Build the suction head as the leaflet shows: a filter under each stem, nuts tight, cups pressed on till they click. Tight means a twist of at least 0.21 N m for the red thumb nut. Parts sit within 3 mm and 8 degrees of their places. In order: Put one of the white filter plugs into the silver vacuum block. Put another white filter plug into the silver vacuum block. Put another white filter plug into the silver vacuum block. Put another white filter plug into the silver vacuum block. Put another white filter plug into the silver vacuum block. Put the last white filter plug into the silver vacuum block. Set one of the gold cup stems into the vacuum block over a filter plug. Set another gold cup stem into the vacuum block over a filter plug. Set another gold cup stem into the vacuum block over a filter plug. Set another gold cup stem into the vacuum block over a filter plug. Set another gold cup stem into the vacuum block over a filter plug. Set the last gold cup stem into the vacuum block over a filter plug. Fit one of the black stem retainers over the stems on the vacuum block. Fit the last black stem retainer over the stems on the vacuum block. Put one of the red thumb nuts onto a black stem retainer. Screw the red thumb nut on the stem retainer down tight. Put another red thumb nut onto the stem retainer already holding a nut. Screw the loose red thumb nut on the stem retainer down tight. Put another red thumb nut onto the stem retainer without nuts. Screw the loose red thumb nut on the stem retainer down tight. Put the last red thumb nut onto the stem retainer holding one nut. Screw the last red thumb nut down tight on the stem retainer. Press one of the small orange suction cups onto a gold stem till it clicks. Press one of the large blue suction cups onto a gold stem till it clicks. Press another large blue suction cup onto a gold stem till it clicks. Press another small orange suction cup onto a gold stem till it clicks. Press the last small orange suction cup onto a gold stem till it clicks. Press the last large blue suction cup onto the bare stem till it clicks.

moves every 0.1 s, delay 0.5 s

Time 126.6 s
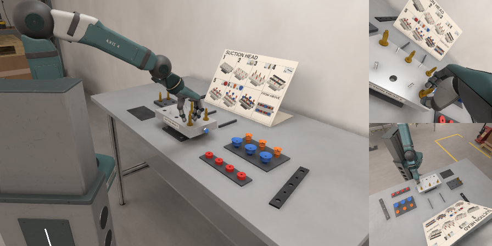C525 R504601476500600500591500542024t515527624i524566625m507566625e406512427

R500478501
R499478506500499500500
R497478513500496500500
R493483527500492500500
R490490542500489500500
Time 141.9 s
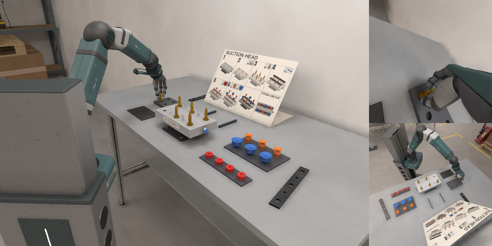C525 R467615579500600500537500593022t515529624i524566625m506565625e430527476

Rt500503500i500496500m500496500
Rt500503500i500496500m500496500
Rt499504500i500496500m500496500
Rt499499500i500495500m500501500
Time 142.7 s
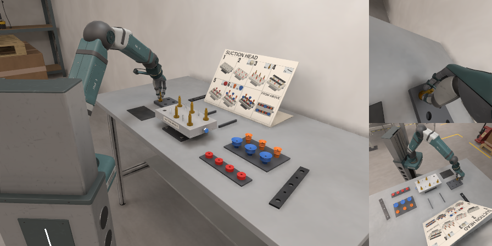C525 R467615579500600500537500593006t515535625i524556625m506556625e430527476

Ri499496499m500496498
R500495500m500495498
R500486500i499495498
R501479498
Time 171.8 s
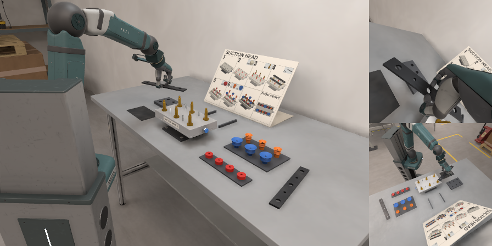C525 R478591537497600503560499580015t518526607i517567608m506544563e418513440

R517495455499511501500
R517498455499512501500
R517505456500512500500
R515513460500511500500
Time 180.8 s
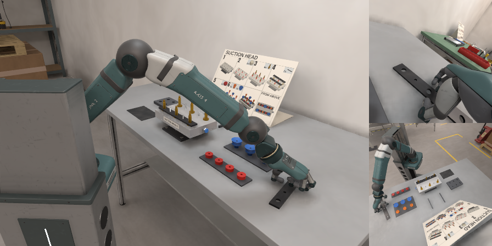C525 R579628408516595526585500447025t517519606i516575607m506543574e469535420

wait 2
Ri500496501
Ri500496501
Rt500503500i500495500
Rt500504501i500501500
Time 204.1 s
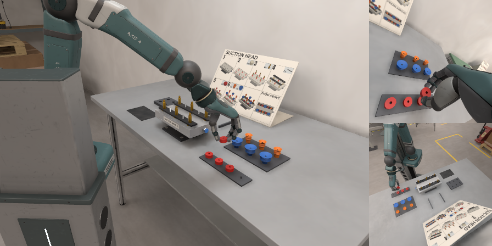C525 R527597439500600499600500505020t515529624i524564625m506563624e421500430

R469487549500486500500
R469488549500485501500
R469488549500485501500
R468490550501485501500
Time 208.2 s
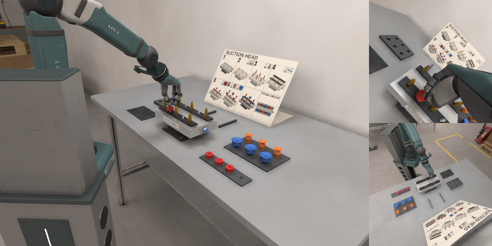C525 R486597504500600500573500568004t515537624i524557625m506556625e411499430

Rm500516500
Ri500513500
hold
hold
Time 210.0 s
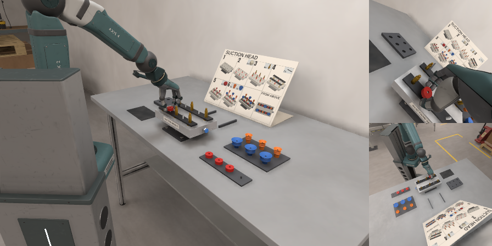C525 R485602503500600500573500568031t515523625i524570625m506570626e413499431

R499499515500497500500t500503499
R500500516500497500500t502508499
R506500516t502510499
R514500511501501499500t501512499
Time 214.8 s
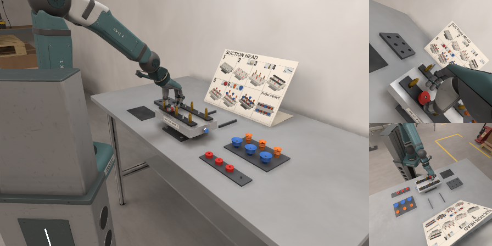C525 R486602507500600500571500570040t506515624i524570625m506570625e416499434

R515500491500504499500t495513498
R507501484500503500500t492507499
R500502482500503500500t493502500
R492501485t492497501
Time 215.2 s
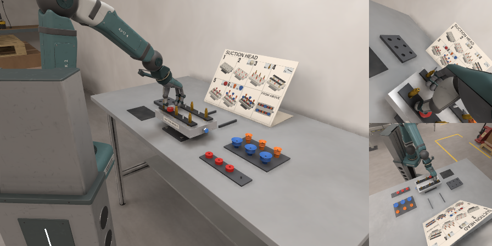C525 R490602512499600500572501570040t525515625i524570625m506570625e420500438

R488501489t494493502
R491502493t495488503
Rt498484504
Rt500480504
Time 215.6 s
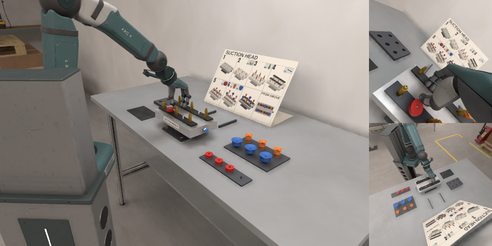C525 R493602507500600500575499566022t520533622i524570625m506570625e419500436

R497502499t502479503
Rt504480503
R493500500498496499500t505488501i500502500m500502500
R484500500496489496500t505493500
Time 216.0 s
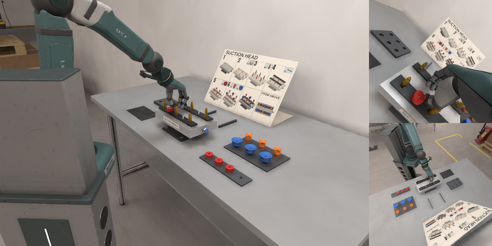C525 R491601504501600501575499566019t511536622i524570625m506570625e416499434

R480500500493481492500t502505499m500501500
R486500501490474487500t500509499
R493501502489472484500t499509499
R496501502491474483500t499505500
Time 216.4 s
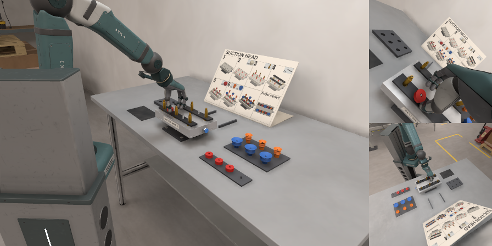C525 R489602504501600499574500567041t514514625i524570625m506571625e416499433

R497500501494482487500
R498500500497491494500
hold
R500501500500500500500
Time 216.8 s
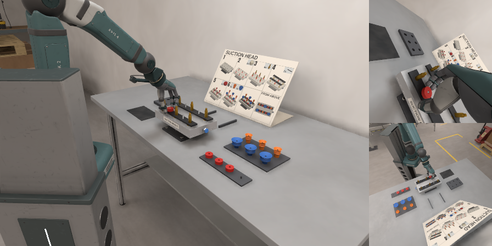C525 R484602504520597490547500588037t516520624i524572625m506572625e412499431

hold
hold
Rt500505500i500496500m500495500
hold
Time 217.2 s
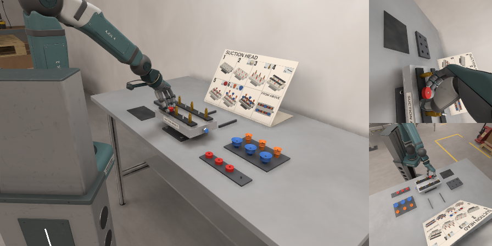C525 R484602504533594488532500595035t515522625i524572625m506572625e411499430

R500500500500501501500t500505500i500501500m500495500
Rt500505500i500501500m500495500
R500500500501502501500t500505500m500495500
R500500500501503502500t500502500m500499500
R501500500502507506500t501512496i499494499m500494497
R502500500504512509500t503525491i499487497m499488494
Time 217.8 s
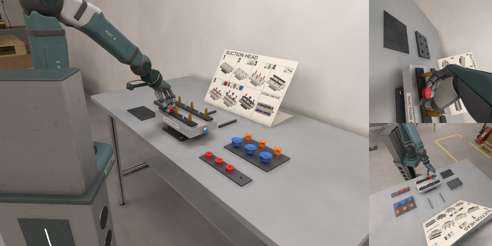C525 R484602504533594489532500595028t515526625i524571626m506567625e412499430

R503499500506518512500t504533485i498483495m499483492
R503499499508522514500t505532486
R503499499510524514500t506532486i498484495
R503499499511525513500m499484493
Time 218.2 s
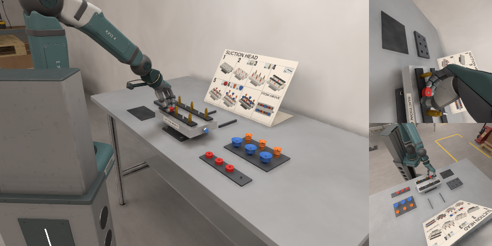C525 R484602504530595489536500593025t515529625i524572625m506565626e412499430

R503499498512525512500t508532486i499490497m499483493
R503499498514526511500
R502499497515526510500
R502500497516525509500
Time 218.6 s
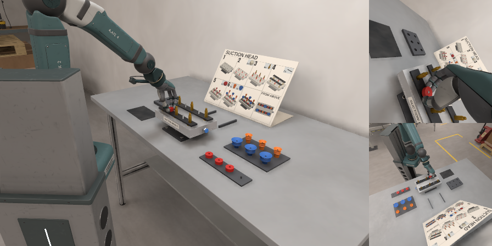C525 R484602503510599493560500580019t512532624i523567624m506564624e413499431

R502501497516523507500
R501501497516520506500t511532485
R501501497510513504500
Rt514532485
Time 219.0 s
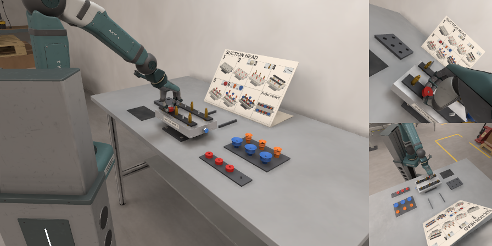C525 R484602503493599511584500554017t511532624i523565624m505563624e412499430

hold
hold
R501501500499499500500t508517495i499495499m500491497
R501501501496496499500t499500500i499500500m500499500
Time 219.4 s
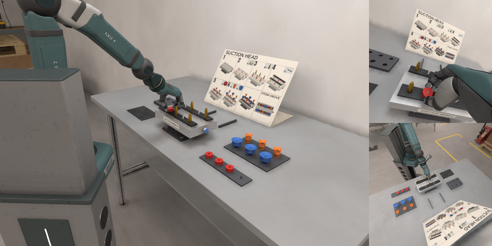C525 R484602503491593535596500527017t509532623i523564624m505564624e410499429

R501501502491490498500t500498500i500502500m500502500
R500500503487484495500t500497500i500504500m500504500
R499500504483475491500t500497499i500505500m500505500
R498499505480467487500i500502500
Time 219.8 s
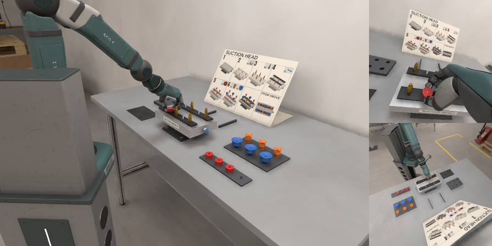C525 R484602503491593536597500525017t509532623i523565624m506564624e410499429

R497500504479462483500t502496500i500499500m500501500
R496500504480460480500t504497501i501499501m500500501
R495500503484462478500t505497501m500501501
R494501502488467478500i500501501
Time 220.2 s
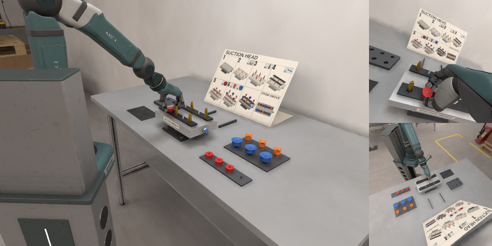C525 R485602503491598520590499543024t509528624i523568624m506567624e412499430

R496500501493480486500i500501500
hold
hold
R499501500500500500500
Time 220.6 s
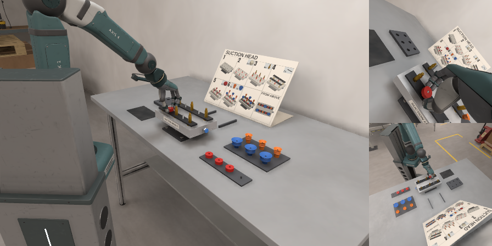C525 R485602503515599491554499584029t512524624i524569625m506569625e412499431

Ri500498499
hold
Rt501504500i500499499m500495500
R499500500i500501500
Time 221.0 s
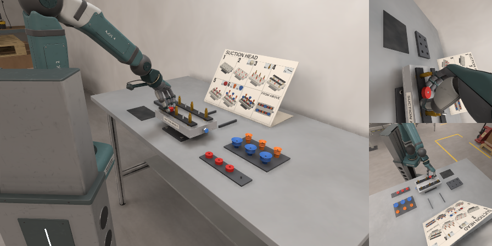C525 R484602504533594489532500595032t514524624i524571626m506570625e411499430

Rm500495500
R499500500500500501500t500503500i500501500m500495500
R500500500500501501500m501500500
R500500500501502502500t500499500m500499499
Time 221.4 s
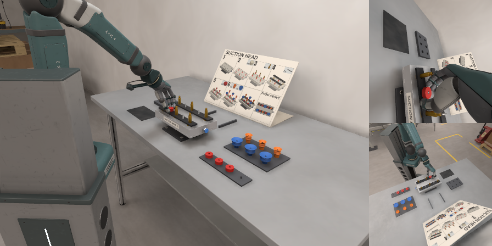C525 R484602504533594489532500595031t514524624i524571625m506569625e411499430

R500500500501503503500t502511497i500494499m500493497
R501499500502507505500t503524492i499488498m499487495
R502499500504512509500t504532487i498483496m499483493
R502499500506518512500
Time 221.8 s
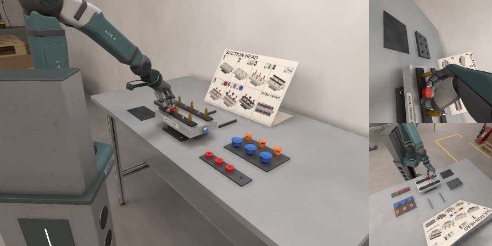C525 R484602504533594489533500594026t515527624i524572625m506565626e412499430

R503499500508521513500t504531487i499484495m500483492
R503499499510524514500t503525491i499489497m500486494
R504499498511525513500t505523492i500496499
R503500497512525512500t507527490i499495499m498484494
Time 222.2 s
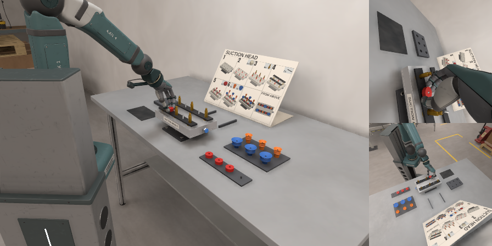C525 R484602504524596489543500590022t515530623i523570625m506564625e412499430

R503500496513526511500t509530488i499493498m498482493
R503501495515526511500t510532486m498481492
R502501495516525509500t511531487i499492497
R501501495516523507500t513530487i498491497
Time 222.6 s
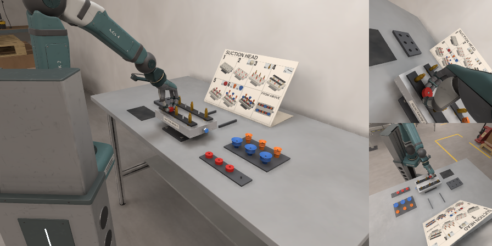C525 R484602504502600498570500572019t511530623i523563624m507564625e413499431

R501501495515520506500
R501501497509512504500
R501501499503505502500t515528488i498489496
hold
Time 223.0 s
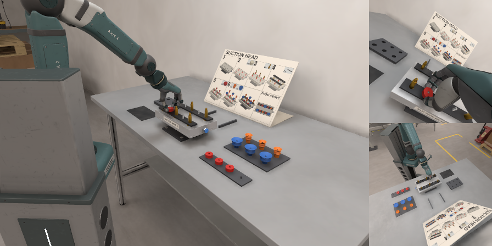C525 R484602504491597521591499542017t508532623i524564624m505564625e412499430

Rt517529487
Rt513522492i498492497m500487494
Rt505508498i499497499m500495498
Rt500499500i500501500m500501500
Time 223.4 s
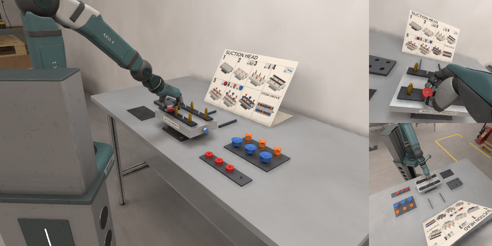C525 R484602503491593536597500525016t508533622i524564624m505563625e410499429

Rt500497500i500503500m499503500
Rt501495500i500505500m499505500
Rt505492501i500508501m500507501
Rt506493502i500505501m501508502
R500501500t505496502i500501501m502507502
Rt503499501m502507502
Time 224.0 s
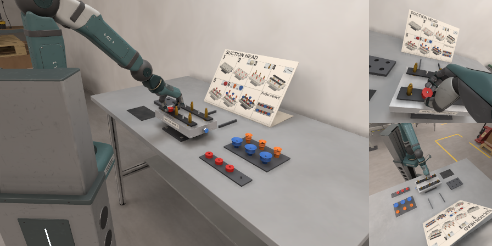C525 R485602503491593536597500525020t507530622i524566624m505565624e410499429

Rt502500500
Rm500503501
Rt501500500m499498500
Rm499496499
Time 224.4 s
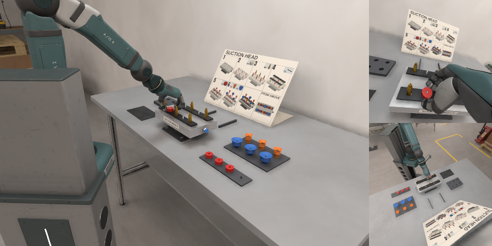C525 R485602503491593536597500524033t513522624i524572625m506570624e410499429

Rm500499499
R500499500498498499500t501505499i500497499m500498499
R500499501495494498500t501500500i500499500m500500501
R500499502491489497500t501503500i500498500m500498500
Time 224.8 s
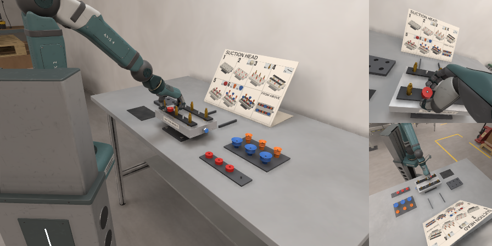C525 R485602503491593536597500524035t514523624i524571625m507574626e410499429

R500499503488484495500t501506499i499497500m500496499
R499499504483475491500t500499500i500501500m500499500
R499500505479467487500
R497500505478462483500
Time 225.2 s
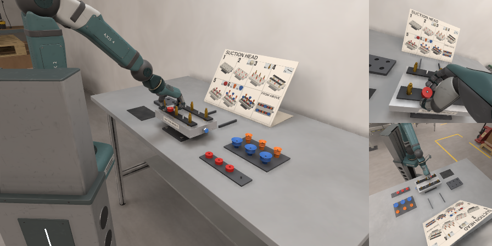C525 R485602503490594533596500528030t515525624i524569625m506572625e410499429

R495500504480460480500
R495500502484462478500
R495501502488467478500
R496501501493480486500
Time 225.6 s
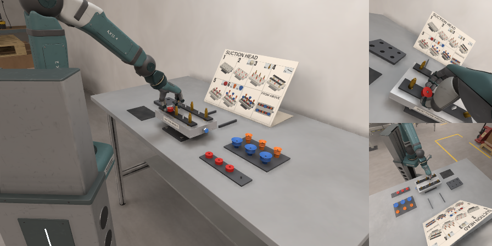C525 R485602503496600507581499559029t516525624i524569625m507570625e413499431

hold
Ri500498500
R499500501500500500500
Rt500504500i500499500m500495500
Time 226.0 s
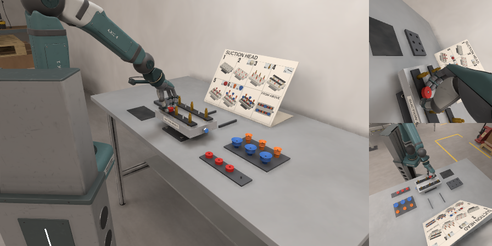C525 R484602503528595489538500592032t515524624i524570625m507570625e412499430

hold
Rm500494500
Rt500503501i500500499m500494500
R500500500500501501500m500497500
R500500500501502502500t501510497i499493499m500495497
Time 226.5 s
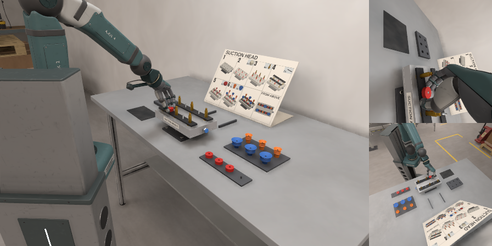C525 R484602504533594489532500595032t515524624i524571626m507570625e411499430

R500500500501504503500t502523491i499486497m499489494
R501500500502507506500t504532486i498481495m499484492
R501499500504512509500
R502499500506517512500t505531487i498481495m499484493
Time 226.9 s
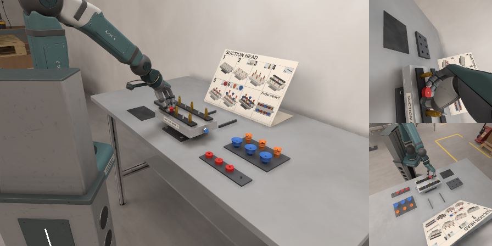C525 R484602504533594489532500595026t515527625i524572625m507564626e411499430

R502498499508521513500
R503499498510524514500i499484495
R503499498511526514500t509532486i499488496
R503499497512526513500
